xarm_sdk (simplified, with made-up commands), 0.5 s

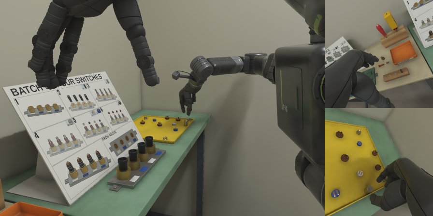R 375 -447 74, 0 0 -100, 48 -88 0, 17, tips 15 24 124, 15 69 125, 7 43 74, -10 40 66, -21 39 59. L 438 369 312, 0 0 -100, -100 0 0, 96, tips 15 12 123, 21 -106 124, 4 -106 125, -13 -107 122, -28 -104 102. Base. Camera 325 672 343, 13 -97 -22, -99 -13 -2
right.set_servo_cartesian([375.2, -446.6, 74.2, -179.9, 0.0, 28.8])
right.set_gripper_position(148)
right.move_thumb(14.9, 24.3, 124.3)
right.move_index(14.9, 69.3, 125.2)
right.move_middle(6.7, 42.9, 73.8)
right.move_ring(-9.7, 40.1, 66.2)
right.move_little(-21.4, 39.2, 59.3)
left.set_servo_cartesian([438.0, 368.9, 311.6, 179.9, -0.1, -89.9])
left.set_gripper_position(850)
left.move_thumb(15.1, 12.0, 123.1)
left.move_index(21.1, -105.7, 124.2)
left.move_middle(4.0, -106.2, 125.3)
left.move_ring(-12.5, -106.9, 121.5)
left.move_little(-28.1, -104.4, 102.2)
base.move(0.0, 0.0, 0.0)

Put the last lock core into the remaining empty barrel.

right.set_servo_cartesian([374.3, -452.8, 54.7, -179.8, -0.1, 28.0])
right.set_gripper_position(150)
right.move_thumb(15.3, 24.6, 124.3)
right.move_index(15.2, 68.9, 125.1)
right.move_middle(6.6, 43.0, 73.7)
right.move_ring(-9.8, 40.1, 66.3)
right.move_little(-21.0, 39.1, 59.1)
left.set_servo_cartesian([438.2, 369.0, 311.5, 179.8, -0.1, -89.9])
base.move(0.2, 0.2, 0.0)
